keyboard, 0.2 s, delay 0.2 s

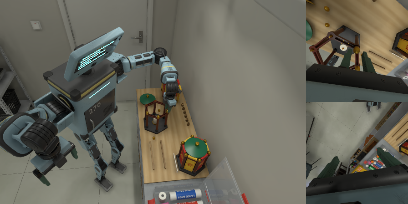R -297 680 316, 0 100 0, 55 0 83, 110. L 153 1041 944, -3 100 -2, 37 -1 -93, 30. Base. Camera 1273, 3 72 70, 100 -4 0

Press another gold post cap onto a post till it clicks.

L> x30
